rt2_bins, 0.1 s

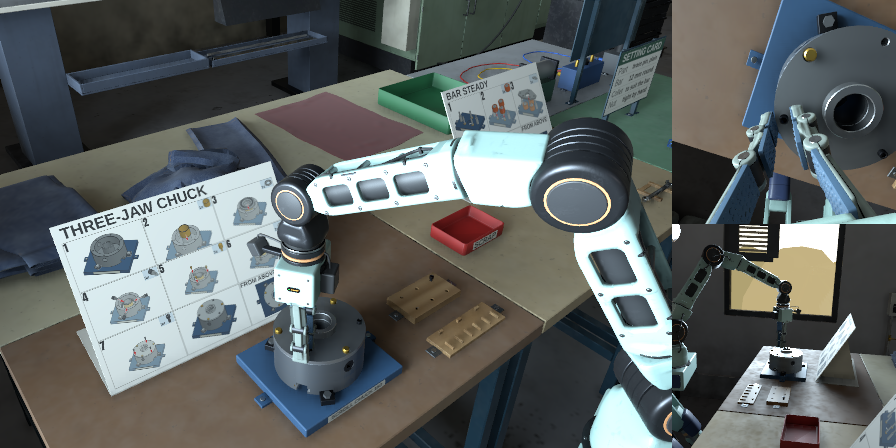R 511 175 123, 0 1 -100, 40 -92 -1, 18. Camera 69 690 805, 50 -67 -55, -79 -61 3

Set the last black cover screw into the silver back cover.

0 128 124 138 128 128 139 222
